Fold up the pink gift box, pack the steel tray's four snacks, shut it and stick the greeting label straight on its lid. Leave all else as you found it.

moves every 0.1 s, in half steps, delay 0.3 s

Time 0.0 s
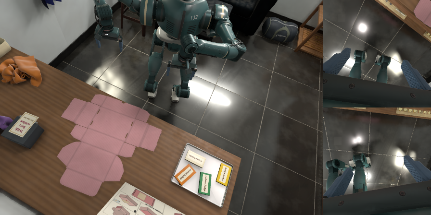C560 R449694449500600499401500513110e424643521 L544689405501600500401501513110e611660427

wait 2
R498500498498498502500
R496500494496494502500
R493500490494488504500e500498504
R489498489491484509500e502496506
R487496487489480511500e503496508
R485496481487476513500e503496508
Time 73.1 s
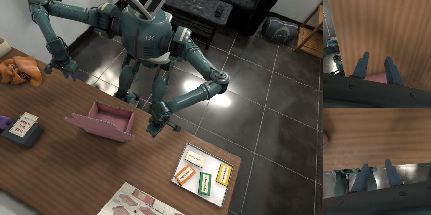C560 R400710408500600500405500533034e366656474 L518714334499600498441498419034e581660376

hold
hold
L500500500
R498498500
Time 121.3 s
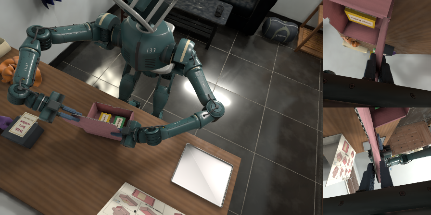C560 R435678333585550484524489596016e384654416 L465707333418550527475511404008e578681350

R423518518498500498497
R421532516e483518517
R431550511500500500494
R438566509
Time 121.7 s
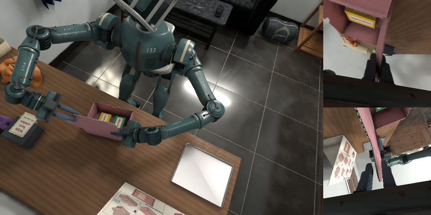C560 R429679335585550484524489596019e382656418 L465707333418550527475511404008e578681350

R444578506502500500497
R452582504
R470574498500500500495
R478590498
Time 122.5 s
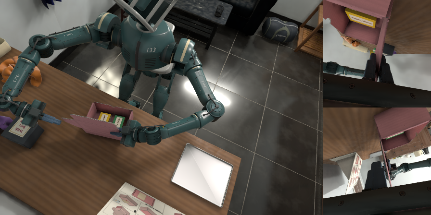C560 R406706338586548484525488596000e379670418 L465707333417549527475511404008e578681350

R521498510500500502514
R514496521500500500511
R514496523500500500528
R518496521
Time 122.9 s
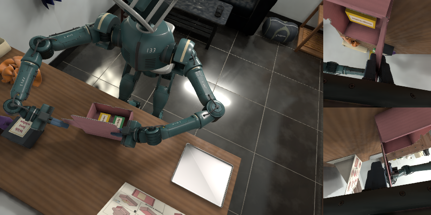C560 R414709336586549484524489596000e379670418 L465707333417550527475511404008e579681350

R527496518500500500532
R533496516
R539496509500498498523
R544498505
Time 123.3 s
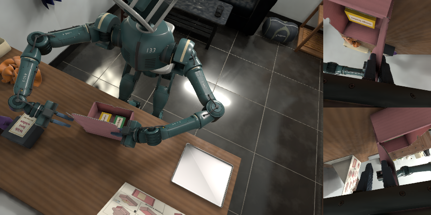C560 R417708340585550484525489596024e376668423 L465707333418550528474511404008e578681350

R550500500
R550500494e509490485
R547500488500500500500
R541500487
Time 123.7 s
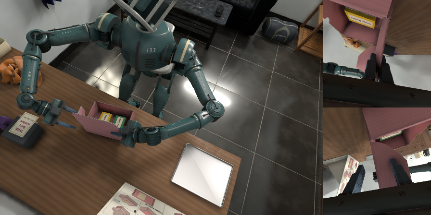C560 R425708342585550484525489596055e375668425 L465707333418550528473511404008e578681350

R533500487500500500488
R523500490
R513500491500502500474
R503500490
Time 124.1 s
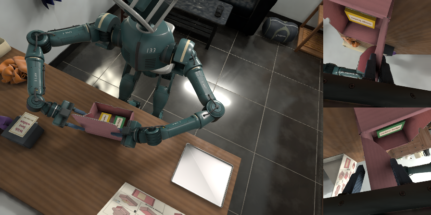C560 R435707340585550484524489596056e377666422 L465707333418550527475511404008e578681350

R497502488500500500474
R497502488
R499502490
hold
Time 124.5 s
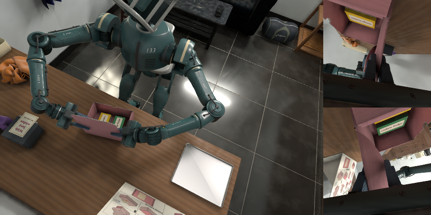C560 R438707338585550484525489596026e379666419 L465707333418550527475510404008e578681350

R500500498
hold
R500500498500502500495
R500500498500502500495
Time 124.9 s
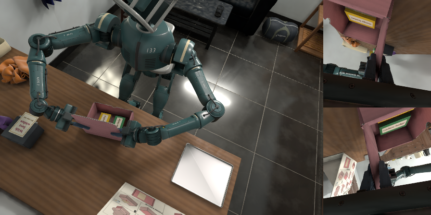C560 R438708336586550485524489597010e380667417 L465707333418550527475511404008e578681350

R500500498500502500495
hold
hold
hold
R500500498500506500514
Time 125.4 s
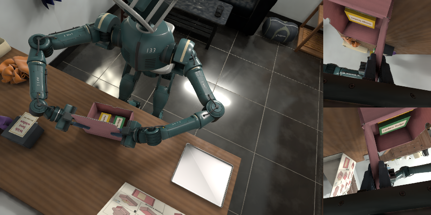C560 R438708337586549486522489597008e380667417 L465707333418550527475511404008e578681350

R500500498500506500508
hold
hold
R488500503500500500509
R469500508
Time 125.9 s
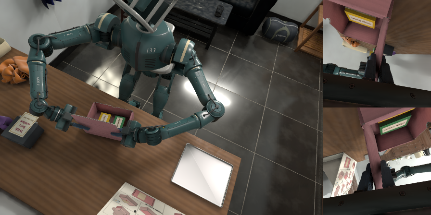C560 R438708336586549484524489596016e380667418 L465707333418550527475511404008e578681350

R445500516500500500514
R427500522
R417500522e486500523
R413500523
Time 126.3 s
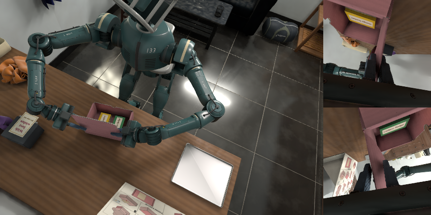C560 R433708338585549484524489596030e379667419 L465707333418550527475511404008e578681350

R433500517
R469502508
R496500500
hold
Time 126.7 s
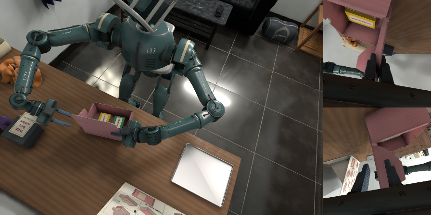C560 R415708343585549484525489596032e375668425 L465707333418550527475510404008e578681350

hold
hold
hold
R502500502
hold
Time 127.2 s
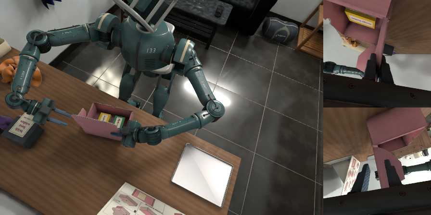C560 R413708343585549484524489596032e375668425 L465707333418550527475510404008e578681350

R500500500
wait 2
R491458491497498514503 L502500506488500503500
R487418483492494531500 L503502514474500506500
R499406482493494537497 L505502518468500506500
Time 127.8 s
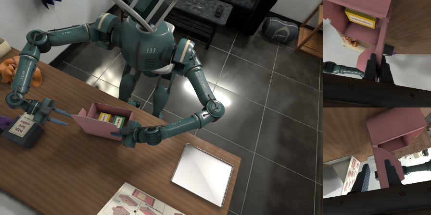C560 R413708343585549484524489596032e375668425 L465707333418550527475511404008e578681350

R513418483497494536500e531424484 L505504516470500506500
R537432485501496538500 L503504516470502506500
R561444487505498540500 L503506516468502506500
R576460492509500535500 L503506518470502506500
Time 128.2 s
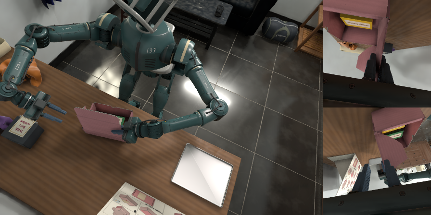C560 R412691340574566485522498598030e378658423 L466708336415551516476491403008e582680352

R584472498508502529500 L503506516472502506500e515486507
R596482501504500524500 L503504510482502503500
R605490504503500520500e555454480
R607496506503500518500e558456478
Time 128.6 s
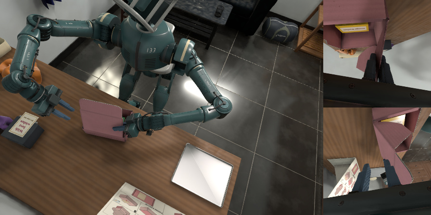C560 R427680338553584489521499598030e387643418 L467709339413549505477468408008e587679354

R597500511503500516510e555464480 L500500502498500500500
R565508531503500510500e522474504 L500502504492500503500
R530516554500500504519e486482529 L503504508486500503500
R510526557500500502500e476488534 L503504510482500503500
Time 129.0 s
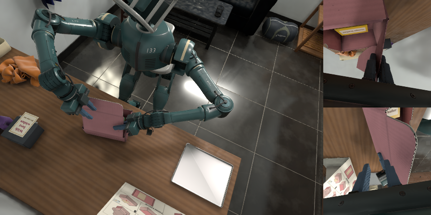C560 R450678339539592492521500598030e400633414 L467709340412548503477463410008e588677354

R508540550502500506515 L503504508482500503500
R507552538505498510500 L502504504484500503500
R504558530505498512516 L502502504484498505500
R502564526505500514500 L502502504486498505500
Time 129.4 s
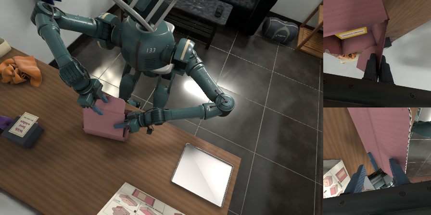C560 R457682349535593492522501598055e400628417 L467710342411546498477452415008e589676355

R502564524503500514512 L502500504486500505500
R499558512503498512500e517498487 L502500506486500505500
R496554500503498512500e520502478 L500500506486498507500e508520505
R495546490503498510500e518508477 L500500506488500507500
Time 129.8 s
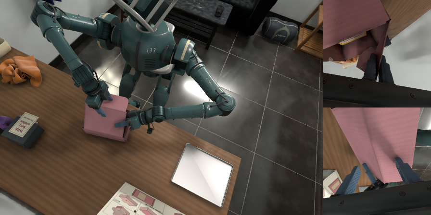C560 R458694355526596494522500598079e401627418 L468712343410544492478440423008e590676356

R495542490501498510496e516508479 L501500508488502505500
R495536490 L501502508488502505500
R497530492496500502483 L499502510488502505500
R498526502488500503500 L499506512482502505500
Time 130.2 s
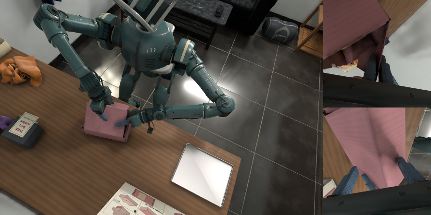C560 R458704355519598497521499598084e404628414 L468713344409540486481431430008e592680357

R501524514480500503500 L501510514477504508500
R503524514488500503506 L501510514477504508500
R500526506500500500510 L501510514478502506500e507548517
R500524500 L501510510482502503500e505544518
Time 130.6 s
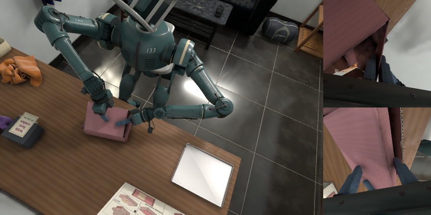C560 R458710355516598492521505598068e405628413 L468714345408535481483422440008e593687358

R498518500500500500500 L499506508486502503500
R498514500
L498500506
hold
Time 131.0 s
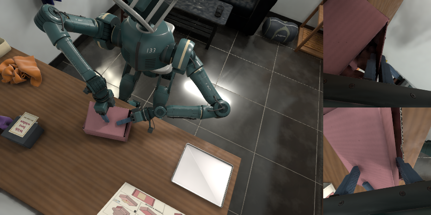C560 R458714357516598489521508597078e405628413 L469716346407528476486413453008e595697362

hold
L500500500500500500500
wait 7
L500500500500500500515
L500500500500500500506
hold
hold
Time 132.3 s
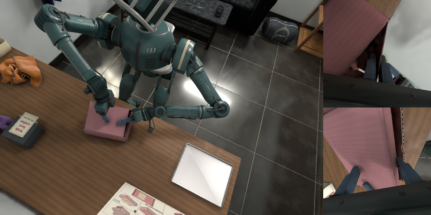C560 R458715357515598488521509597078e405628413 L469716347407527475487412455008e595699363

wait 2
L516498501502502500500
L534494503e534488522
L550490502e549488536
R498508500502500500506 L560490499e555476542
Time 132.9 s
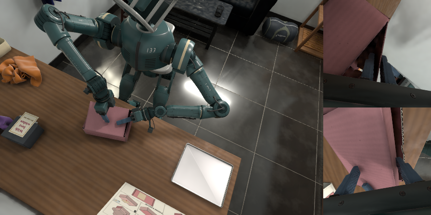C560 R458715357515598488521509597078e405628413 L469716347407527475486412455014e596698364

R498516504502498500500 L574488494
R499524508502494500517 L580490492
R501520512510496503500 L560490494
R501514516521500508511 L534488493
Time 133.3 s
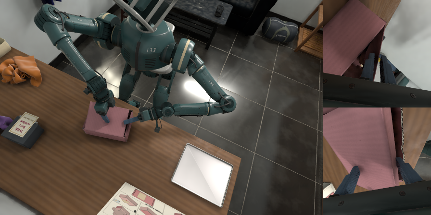C560 R458715357515598488521509597079e405628413 L479714347407527476486412454014e604695370

R503514518525500512500 L520490495
R503516516523498514500 L518490495
R503516512519498513500e519508481 L516490497500502500500e507466508
R500512506515500509500e525508480 L516490497498500500500e504464506
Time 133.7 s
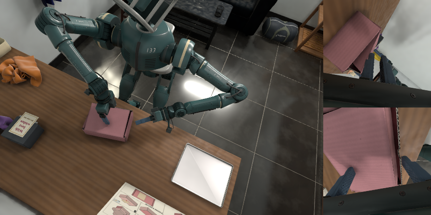C560 R458718359513599494519503598104e407629411 L492712346407527476486412454014e614683379

R500512504513500507500e521508482 L517492491498496500500e509482513
R500512504510500503504e509508487 L517492491e514508521
R500512504508500499500e501512486 L520492495e516516525
Re499514488 L522490496e516512527
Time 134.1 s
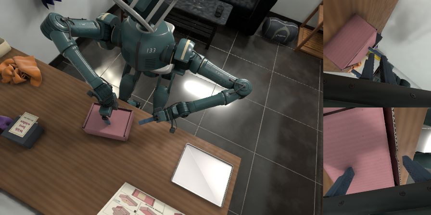C560 R459721361504600507518493598104e413630406 L496709346407527477486412455014e616676381

L518492495
hold
L502498498
hold
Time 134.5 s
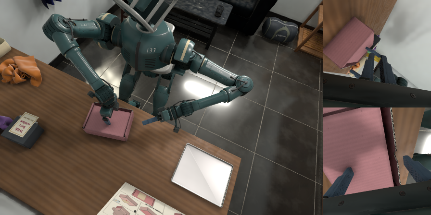C560 R459721361502600509519491598108e414631405 L500707345407527475486412454014e619677386

hold
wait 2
L498502496
hold
L500502498
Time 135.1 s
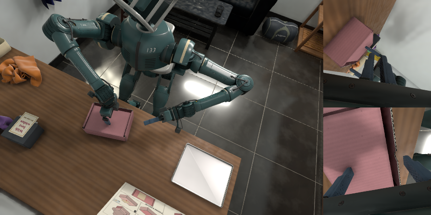C560 R459721361502600509519491598108e414631405 L501706345407527476486412455014e620678387

hold
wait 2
R500508502 L500496498
R500498502e501496490 L500486498e500486500
R500482500508498497497e501482490 L500474498e500470500
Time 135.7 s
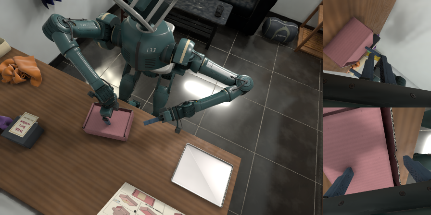C560 R459721361502600509519491598108e414631405 L501706344407527476486412455014e620678387

R500466500e502468494 L500462500e500460498
R500454502502500500500e500460500 L498452500e500458500
R500448500e498456502 L500450502e500458502
R500454500e498458500 L500454500e500458500
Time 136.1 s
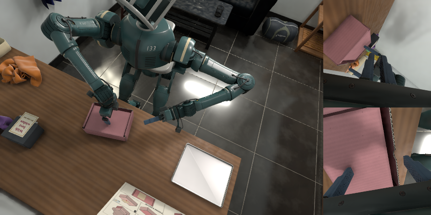C560 R459717361503599512518488598105e414627404 L501701344407527476486412455014e620672387

R500456500e500458500 L500458500e500458500
R500458500e500458500 L498458500e500458498
R500458500e500458500 L500458500e500458500
R500460500e500460500 L500458500e500458500
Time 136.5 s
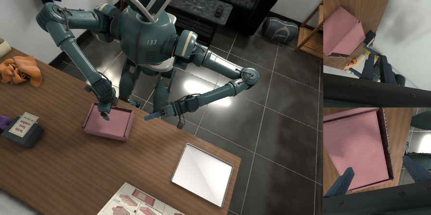C560 R459707362502599512518488598105e414619404 L501691344407527476486412455014e620665387

R500464500e500462498 L500464500e500460500
R500462500e500460498 L500462500e500460498
R500458500e500458500 L500458500e500458498
R500460500e502458500 L500458500e500460498
